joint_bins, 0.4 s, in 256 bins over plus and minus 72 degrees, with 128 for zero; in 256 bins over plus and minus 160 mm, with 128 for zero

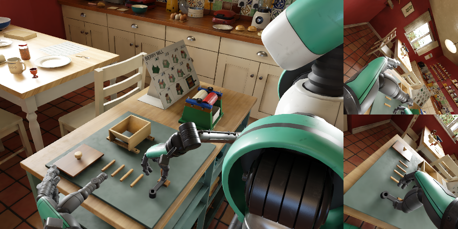R joints 23 19 -54 118 -4 -94 57, 398 -10 97, 0 -2 -100, 100 -2 0, 42, tips 15 18 125, 24 75 126, 7 75 125, -10 40 66, -21 39 59. L joints -2 0 42 125 86 -77 39, 410 279 322, 31 -95 8, -95 -30 12, 96, tips 15 12 123, 21 -106 124, 4 -106 125, -13 -107 122, -28 -104 102. Torso joints 316. Base. Camera 40 541 738, 42 -74 -52, -85 -52 5

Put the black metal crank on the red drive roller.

127 124 124 120 124 134 131 112 128 128 128 128 128 128 128 128 128 128 128 128 128 128 128 128 128 128 128 128 128 128 255 128 128 128 128 128 128 128 128 128 128 128 128 128 128 128 128 128 128 128
